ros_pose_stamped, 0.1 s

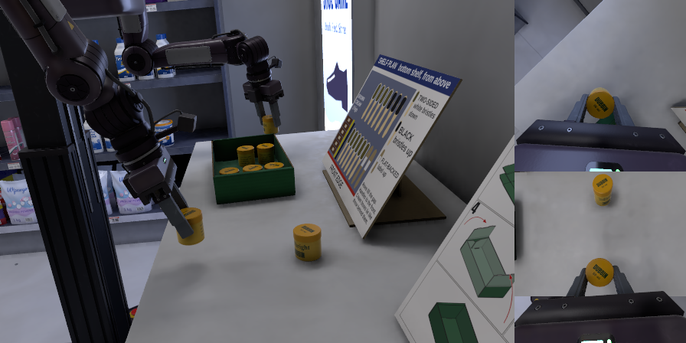R 236 -392 78, 37 2 -93, 6 -100 0, 44. L 417 204 88, 16 14 -98, 68 -73 0, 44. Base. Camera 354 -1036 389, 1 94 -34, 100 -4 -8
right_pose: {position: {x: 0.2365, y: -0.3917, z: 0.0784}, orientation: {x: -0.981, y: -0.030, z: -0.189, w: 0.005}}
right_gripper: {position: 0.0437}
left_pose: {position: {x: 0.4169, y: 0.2037, z: 0.0879}, orientation: {x: -0.925, y: -0.365, z: -0.098, w: 0.036}}
left_gripper: {position: 0.0439}
base: {forward: 0.0000, left: 0.0000, turn_left: 0.000}

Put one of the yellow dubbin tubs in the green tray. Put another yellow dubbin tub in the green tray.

right_pose: {position: {x: 0.2462, y: -0.3788, z: 0.1116}, orientation: {x: -0.981, y: -0.030, z: -0.189, w: 0.006}}
right_gripper: {position: 0.0342}
left_pose: {position: {x: 0.3950, y: 0.1833, z: 0.1180}, orientation: {x: -0.944, y: -0.313, z: -0.101, w: 0.033}}
left_gripper: {position: 0.0341}
base: {forward: -0.0001, left: 0.0000, turn_left: 0.000}
